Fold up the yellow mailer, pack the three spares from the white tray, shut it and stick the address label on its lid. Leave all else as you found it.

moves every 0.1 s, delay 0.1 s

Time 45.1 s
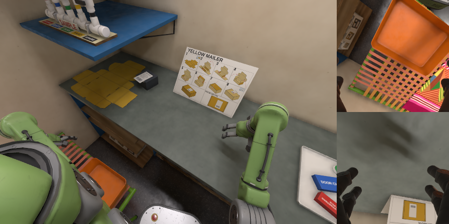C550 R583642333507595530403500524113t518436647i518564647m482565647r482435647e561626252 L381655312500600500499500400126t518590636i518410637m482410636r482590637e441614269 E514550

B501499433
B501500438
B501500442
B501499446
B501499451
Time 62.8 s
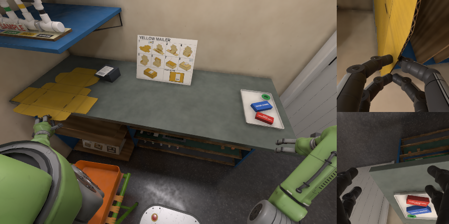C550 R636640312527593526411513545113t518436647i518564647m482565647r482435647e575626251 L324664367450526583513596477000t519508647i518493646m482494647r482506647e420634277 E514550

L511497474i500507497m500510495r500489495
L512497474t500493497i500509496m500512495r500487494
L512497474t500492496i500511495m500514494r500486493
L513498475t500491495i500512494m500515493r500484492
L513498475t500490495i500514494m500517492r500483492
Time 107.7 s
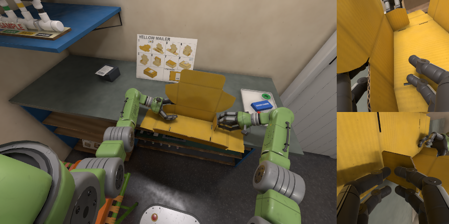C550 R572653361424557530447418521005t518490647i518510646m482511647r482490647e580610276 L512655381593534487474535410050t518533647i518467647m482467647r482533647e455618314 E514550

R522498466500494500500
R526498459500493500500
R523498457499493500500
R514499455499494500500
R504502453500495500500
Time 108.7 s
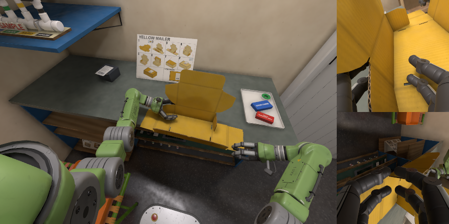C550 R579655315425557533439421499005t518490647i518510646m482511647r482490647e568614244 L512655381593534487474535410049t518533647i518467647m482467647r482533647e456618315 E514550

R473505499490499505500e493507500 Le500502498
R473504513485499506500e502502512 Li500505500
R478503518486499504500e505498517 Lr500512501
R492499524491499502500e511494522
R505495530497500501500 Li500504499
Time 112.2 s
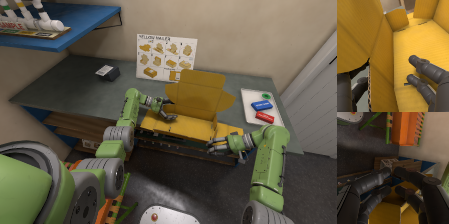C550 R551652323421561505439421500004t518490647i518510646m482510647r482490647e564613251 L512655381593534487474535410050t518533647i518467647m482467647r482533647e456617314 E514550

R503493514
R503493513m500499500 Li500504499
R502495508
R501497503r500502499
hold
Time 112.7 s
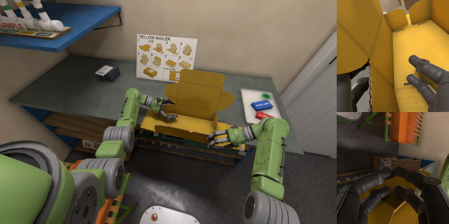C550 R552650328421561505439421500004t518490647i518510646m482510647r482488647e566612256 L512655381593534487475535410050t518533647i518467646m482467647r482533647e455617314 E514550

Rr500503499
R501500499t500497500i500503500m500503500r500500499
R507503491502501500500t500491500i500508500m500509500r500494499
R516508483504503500500t500487500i500514500m500514500r500486499
R530516480504506501500t500484500i500517500m500517500r500481499
R541523483503508501500t500486500i500515500m500515500r500484500
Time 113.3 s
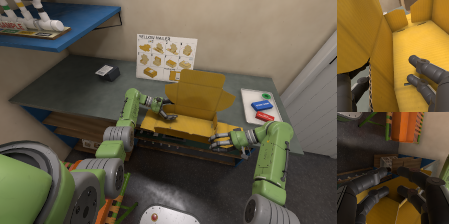C550 R557652323421560510439421499025t518479647i518520646m482520647r482480646e567614251 L512655381593534487475535410050t518533647i518467646m482467647r482533647e456617314 E514550

R546526485500509502500r500491501
R546527486496510502500 Li500504500
R543531487494510503500t500499500
R537537489495508502500
R522544494497506501500
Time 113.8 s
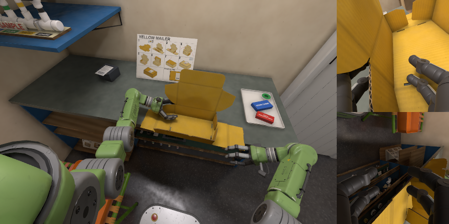C550 R580667317421557522445418513048t518468647i518532646m482532647r482468647e576619251 L512655381593534487475535410050t518533647i518467647m482467647r482533647e455617314 E514550

R509549500498504500500
R504544510499505499500
R505533520500507498500
R505514524500507498500
R506495523500505498500
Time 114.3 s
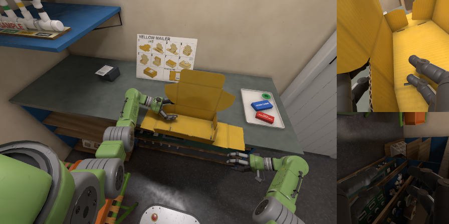C550 R586688321422556528447417520048t518468647i518532646m482532647r482468647e581627256 L512655381593534487475535410050t518533647i518467647m482467647r482533647e455617314 E514550

R508481514500503499500
R510472503
R511469497 Li500503499
R511468497
R505467498500500500500
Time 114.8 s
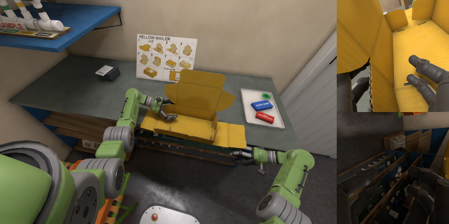C550 R591676326424557531447418522048t518468647i518532646m482532647r482468647e583621256 L512655381593534487475535410050t518533647i518467647m482467647r482533647e455617314 E514550

R500466500
R497466501 Li500503500
R495467503e498487501
R492468506500498501500e499487504 Le501504499
R489470510500497501500e499487507
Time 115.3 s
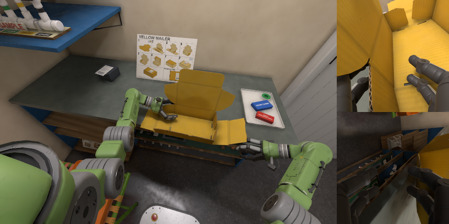C550 R591659326424558531447418522048t518468647i518532646m482531647r482468647e581614256 L512655381593534487474535410050t518533647i518467646m482467647r482533647e455618314 E514550

R487472513500496500500
R486473516500496500500
R484476518500496500500m500502500
R483479521500496501500
R482483523500496501500m500501500
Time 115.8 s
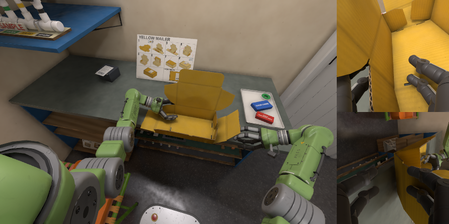C550 R582644335422557525445418518047t518468647i518531646m482532647r482468647e580608262 L512656381593534487475535410050t518533647i518466647m482467647r482533647e455618314 E514550

R480488524500496500500
R479491525500497500500i500502501 Li500504500
R478493525500497500500
R478497521 Li500505500
R478501517i500502500 Li500505499
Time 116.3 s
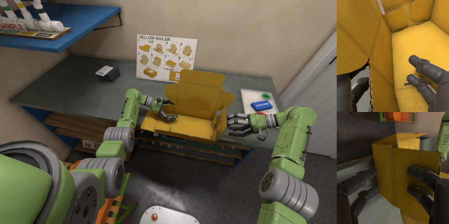C550 R572640347420557519445418515048t518468647i518531647m482532647r482468647e579606271 L512656381593534487475535410050t518533647i518466647m482467647r482533647e455618314 E514550

R479505512501500500500i500502500
R480507509501500499500
R482507506499500495500
R485506504497501490500
R489505502496501485500
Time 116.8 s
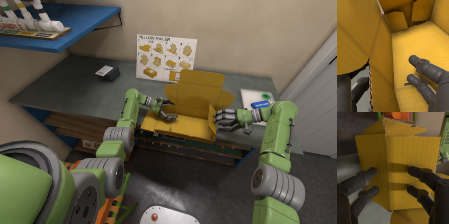C550 R562642352423561519441421515048t518468647i518532646m482532647r482468647e574608272 L512656381593534487475535410050t518533647i518467647m482467647r482533647e455618314 E514550

R492505501496500481500
R493505501495500480500 Li500505499
R493505501494500479500
R493506501494500479500
R493507501494500479500m500499501
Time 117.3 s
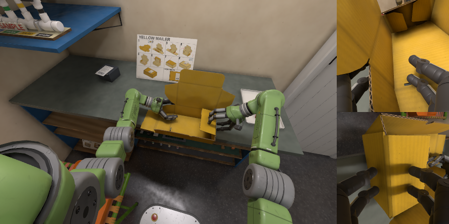C550 R559645353451586512417449521050t518468647i518533647m482533646r482468647e567607274 L512656381593534487475535410050t518533647i518467647m482467647r482533647e455618314 E514550

R494508500494500479500i500499500
R495511499494500480500
R496512499495500486500 Li500506499
Ri500499501
R499515498i500499502
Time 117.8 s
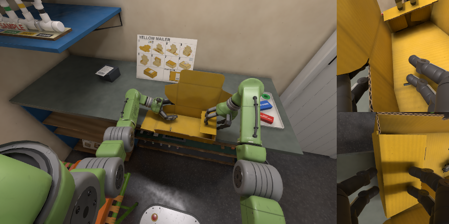C550 R559645355473596508407471523049t518468647i518532645m482532645r482468647e562605277 L512656382593534487475536410051t518533647i518466647m482467647r482532647e456618315 E514550

hold
R500515498498500499500 Li500507499r500513501
R501513498500500507500m500500502
R503511498502500517500
R504507497504499522500i500499502m500500502 Lr500513500
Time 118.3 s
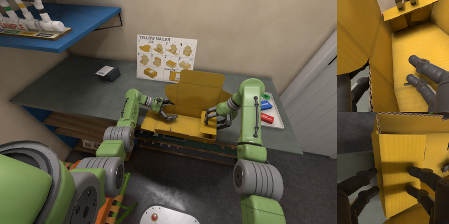C550 R559645355463592510410462522049t518468647i518532646m482532646r482468647e565606276 L512656382593534487475535410050t518533647i518467647m482467647r482533647e456618315 E514550

R503503495505499521500
R500500485504500514500e507509486
R496499475501500507500e498510478 Lr500511501
R493500470i500498500
R492501469i500498499
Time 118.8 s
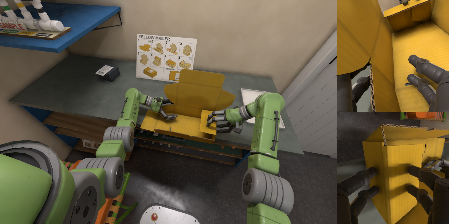C550 R558645347440579514424438518049t518467647i518532648m482532648r482467647e567610266 L512655381593534487475535410049t518533647i518468646m482467647r482534646e455618314 E514550

R492501469t500501500m500499499 Li500504500
R493501472499500500500r500501499 Lr500511501
R495501480497505502500i500500499e494506482 Lr500510501
R498501489494512505500e497509488 Le500503499
R500501498492517507500i500501500 Li500504499
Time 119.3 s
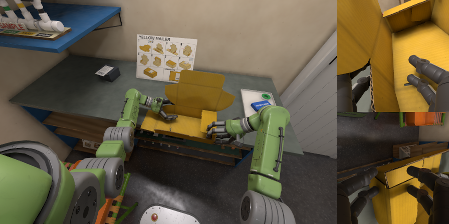C550 R555645334439578516426437524047t518468647i518531647m482533647r482468646e563613254 L512655381593534487475535410049t518533647i518467647m482467647r482533646e456618314 E514550

R502501504491520508500i500501500
R502501505490522508500m500498499
R502500505490523508500 Lr500510502
R502500506491523508500m500497499r500500501e498508494 Le500501499
R502501506491523508500e498511494 Le500500499
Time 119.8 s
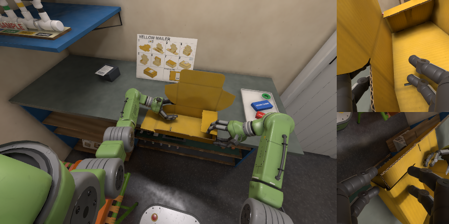C550 R556645336437573528452436560048t518468647i518532647m482534647r482468646e563615250 L512655381593534487475535410049t518533647i518467647m482467647r482533647e456617314 E514550

R502501506491522508500m500496500 Li500504499
R501500507491521508500m500495500
R501501509494513505500r500502500
R501501509498505502500 Lr500511501
R500502507m500494499r500505499
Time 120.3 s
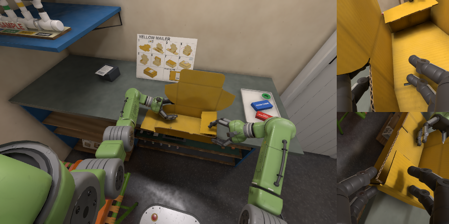C550 R557644341439570538481441579049t518467647i518532647m482534647r482464647e562616250 L512655382593534487474535410050t518533647i518467647m482467647r482532647e456617315 E514550

Rm500494499r500506499
Rr500507499
R499502501499500499500m500494499r500508499 Lr500511500
R497503502496498494500r500509499
R495504502494496488500m500494500r500509499
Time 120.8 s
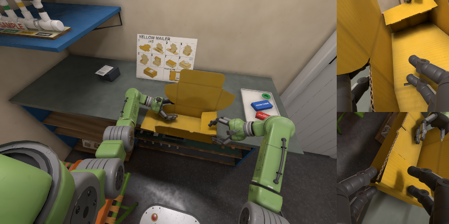C550 R558644342441571537480442579049t518467647i518532647m482533646r482465647e562615251 L512655382593534487474535410050t518533647i518467646m482467647r482533647e456617315 E514550

R493505502492495485500t500502499m500494500r500507499
R493506502491495484500 Lr500511501
R493506503491495484500
R493506502491496484500t500501500r500503500 Li500504500
R494506502491496484500
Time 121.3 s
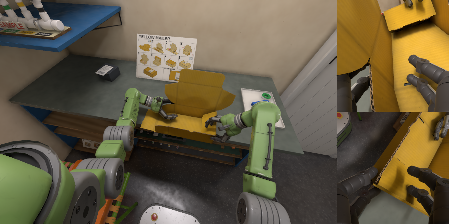C550 R555646342461589522460462583047t518469646i518532647m482532646r482470646e560611258 L512655382593534487474535410050t518533647i518467646m482467647r482533646e456617315 E514550

R495507502492497484500r500502501
R495507502492498484500r500501501
R495507501491498484500t500500501
R496507501491498484500m500497500r500499500
R496506501492498485500m500498500
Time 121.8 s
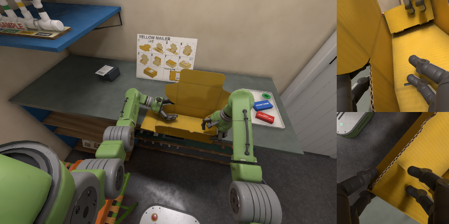C550 R554650343488599506449488585048t519468647i518532647m482529646r482470647e555607265 L512655381593534487475535410050t518533647i518467647m482467647r482533647e456617314 E514550

R497504501495499490500m500499500
R499502500498500496500
Rm500501500
hold
R500500499500499500500m500501500r500500499
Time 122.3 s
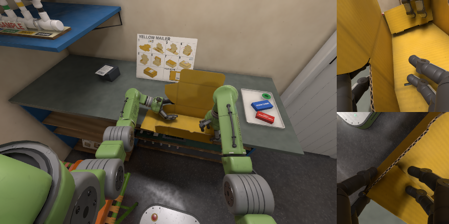C550 R554651343500600500447500585048t519468647i518532647m482530646r482469647e553606268 L512655381593534487475535410050t518533647i518467647m482467647r482533647e456617314 E514550

R501500498500495500500t500500499m500501500
R502500496500490500500
R503500495500487500500 Li500504499
R504500495500486500500r500500501
R507500495499488500500m500499500
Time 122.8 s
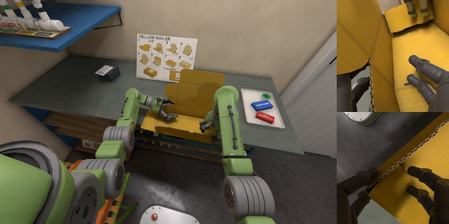C550 R554651341500600501435499576048t519468646i518532647m482533647r482469646e554607266 L512655381593534487475535410050t518533647i518467647m482467647r482533647e456617314 E514550

R509500497499490500500 Lr500510501
R507500505500491500500m500497500
R504500512500490500500m500495500
R502500515500488500500m500495500
R501499515500487500500t500502500m500496500
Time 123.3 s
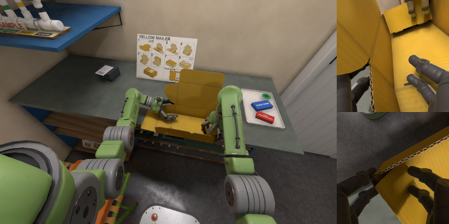C550 R557651344499600500419500559051t519465647i518532647m482532647r482468647e555607270 L512655381593534487475535410050t518533647i518467646m482467647r482533647e456617314 E514550

R500499513500486500500t500504499i500496499m500496499r500505499
R499499512501486500500t500510499i500490498m500492498r500510498
R498499513501485500500t499515497i500485496m500487497r500516496
R498498513501485500500t499519496i500484496m500486497r500516496
R497498513501485500500t499514497i500493498m500493499r500511497
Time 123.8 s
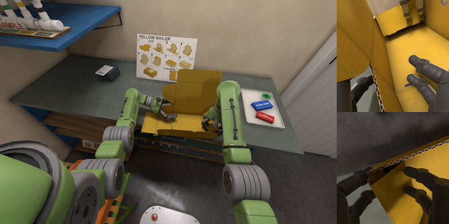C550 R558650350500600499407500538040t519464647i518520644m482525645r482474646e555607277 L512655382593534487475535410051t518533647i518465646m482467647r482533647e455617314 E514550

R495498513501486501500t499510498i500502501m500501500r500505498
R494498509501491501500t499506499i500508502m500505501r500502499 Li500507500
Rt499505500i500509503m500507502r500501500 Li500509500r500509501
Rt499505499i500508502m500506501r500501500
Rt499505499i500506501r500501500 Li500510500
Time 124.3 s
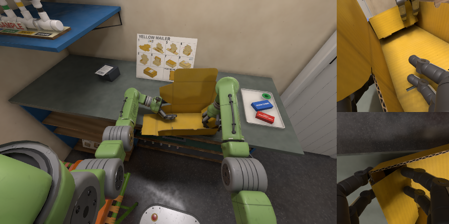C550 R558650354500600500403500523044t519463647i518523645m482528646r482471646e555606279 L511655382593534487475535410053t518533647i518464646m482467647r482534647e455617314 E514550

Rt499507499 Li500510500
Rt500512498i500496499m500496499r500509498 Li500510500
Rt500518497i500488497m500489498r500517496 Li500510499r500508501
R498499501501500504500t499525494i500478493m500479494r500528491 L503507494i500511499
R499498501503500511500t499531491i500473489m500471490r500535486 L503507494502501500500
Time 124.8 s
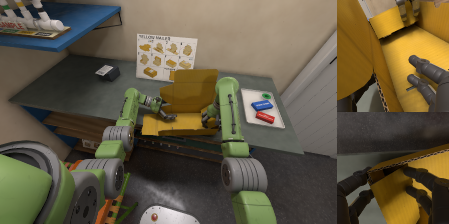C550 R558650354500600500403500523039t519464647i518519644m482526645r482472646e556607279 L511655382593534487475535410052t518533647i518465647m482467647r482534647e455617314 E514550

R498500501503500510500t499529491m500477492
R495505501500500499500t499526491i500488495m500482494 L504507494502501500500i500511499
R493509501498500492500t499523492 Lr500508502
R494511501498500493500m500477490 L503507495
R497514500498500496500 Li500511498r500508502
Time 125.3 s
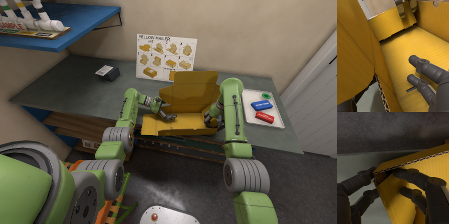C550 R559651354498600501403498523023t520470646i518508640m482519643r482477645e556607280 L511655382593534488475537411051t518533647i518466647m482467647r482533647e455617314 E514550

R499515500498500496500
R500517500497501495500
R500518499497501494500 Li500513498r500509501
R502518499497500494500
R504518498496500494500m500479493 Li500514497
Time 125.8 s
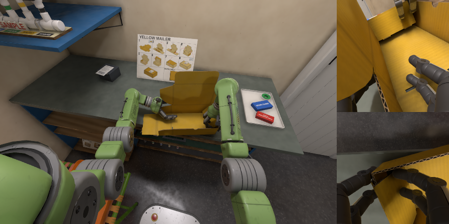C550 R560651355505600501403504523022t520470646i518508638m482519641r482477645e555608281 L512655382593534488475538411052t518533647i518465647m482467647r482532647e456617315 E514550

R506518498496501494500
R507518498496501494500
R508517497496501494500 Li500515497r500510500
R509516497
hold
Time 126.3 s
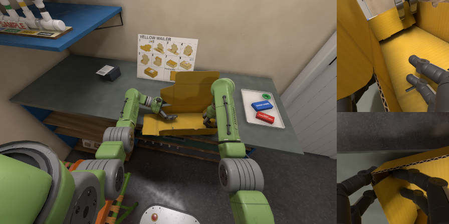C550 R561651355511599500403510522023t520471646i518509638m482520640r482478645e555608281 L513655382593534488475537411052t518533647i518465647m482467647r482532647e457618315 E514550

R509517497 Li500515497
Li500515497
Li500515497
hold
Li500516497
hold
Lr500509501
R508515497
R508514497
R508512497
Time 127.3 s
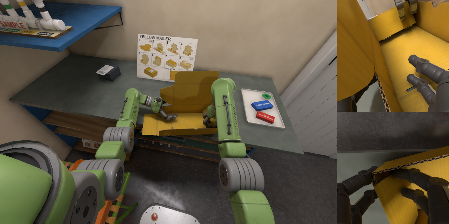C550 R561651355510599500403510522023t520472646i518510638m482521640r482479645e555608280 L513655382593534488475537411050t518533647i518467647m482467647r482534647e457618314 E514550

Li500516496
R508512497 Lr500508501
R507513497
R507515497
R507516497 Lr500507501
Li500515497
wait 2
R503510498498501498500 Lr500506501
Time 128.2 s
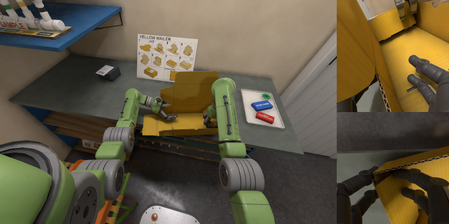C550 R562651355510600500403510522022t520472646i518510639m482522641r482480645e555608280 L513655382593534488475537411050t518533647i518467646m482467647r482534647e457618314 E514550

R500504498499501500500
R498503494499503500500
R495504490499505498500 Lr500505501
R493504486499507497500 Li500513497
R492504486499507497500 Lr500504501
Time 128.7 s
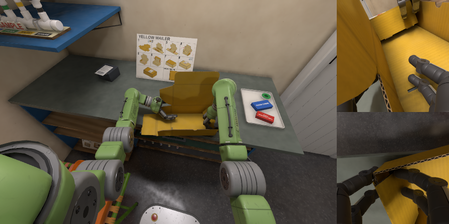C550 R559650351508600501404507528022t520472646i518510640m482521642r482479646e553608276 L512654381593534488474537411047t518533647i518470646m482467647r482535647e455617314 E514550

R492504487498507498500 Li500511497r500503501
R492504487498508498500
R492504487498508498500 Li500509498
R491504487498508498500 Li500507498r500502501
R491504488498507498500 Li500506499r500501501
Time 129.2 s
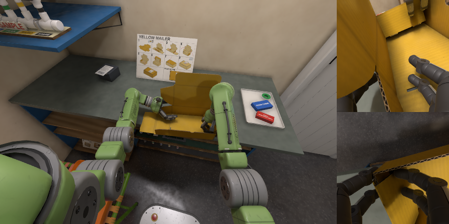C550 R556650345508600500409508540022t520472646i518510640m482521642r482479646e552608271 L512654381593535487474537411044t518533647i518473646m482467647r482535647e456617314 E514550

R491504489498507499500 Li500504499
R494504493498505499500 Li500503499
Li500502500r500500502
Li500501500r500500501
Li500499500r500500501
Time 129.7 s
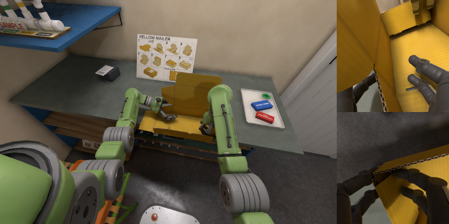C550 R554650343508600499411507545022t520472646i518509640m482521642r482479646e552608269 L512655381593535487474537411045t518533647i518472646m482467647r482534647e456617314 E514550

hold
Ri500488495m500475491 Li500499500r500500501
Lr500499501
L502507498501500499500i500499500
Lr500499500
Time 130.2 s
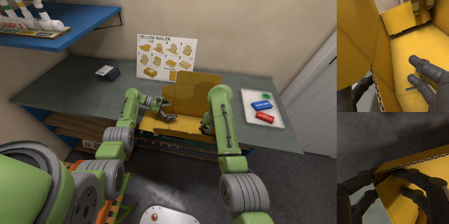C550 R554650343508600499411507545022t520472646i518509640m482521642r482479646e552608269 L512655381593535487474537411048t518533647i518468646m482467647r482534647e456617314 E514550

L502507498500500499500
L502508499496500500500r500499500
L502508500495500501500i500501500
hold
hold
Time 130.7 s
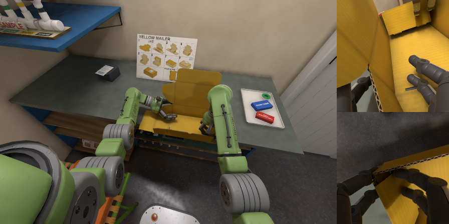C550 R554650342508600499411507545022t520472646i518509640m482521642r482479646e552607269 L512655382592535485473531409050t518533647i518467646m482467647r482534647e456615316 E514550

Lr500499500
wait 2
R499501499499500499500t499512497i500493497m500486496r500515494 L502506498501500499500i500502500
R499499499500500500500t500501500i500499500m500498500r500502500 L502506498502500499500r500498500
R500498499t500499500i500501500m500501500r500499500
Rt500499500i500501500m500502500r500499500
